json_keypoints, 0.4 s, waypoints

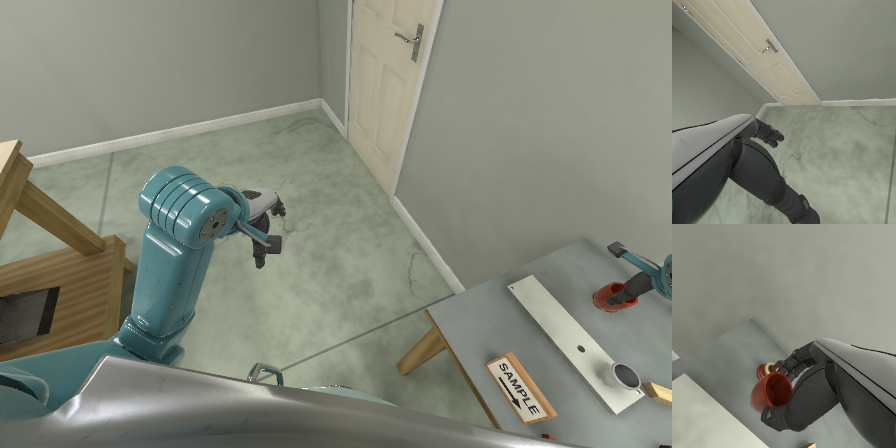R 418 -548 148, 0 0 -100, 55 -84 0, 45, tips 15 16 124, 24 76 125, 7 75 125. L 368 180 268, 0 0 -100, -100 0 0, 96, tips 15 12 123, 21 -106 124, 4 -106 125. Base. Camera 107 12 675, 60 10 -80, 16 -99 0
{"right": {"points": [417.9, -548.1, 267.7, 399.8, -520.8, 147.8, 435.4, -575.1, 147.6], "thumb": [15.2, 15.5, 124.4], "index": [23.6, 75.9, 125.2], "middle": [6.6, 75.0, 125.4]}, "left": {"points": [368.0, 179.9, 387.7, 310.0, 179.9, 267.7, 426.0, 180.0, 267.7], "thumb": [15.1, 12.0, 123.1], "index": [21.2, -105.7, 124.2], "middle": [4.1, -106.2, 125.3]}, "base": [0.0, 0.0, 0.000]}

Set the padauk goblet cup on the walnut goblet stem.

{"right": {"points": [460.5, -627.4, 276.6, 446.5, -606.3, 156.6, 474.2, -648.5, 156.6], "thumb": [16.2, 32.2, 121.4], "index": [22.7, 67.6, 124.1], "middle": [6.5, 67.0, 123.5]}, "left": {"points": [368.1, 180.0, 387.7, 310.1, 180.0, 267.7, 426.1, 180.0, 267.7]}, "base": [-0.1, -0.2, 0.000]}
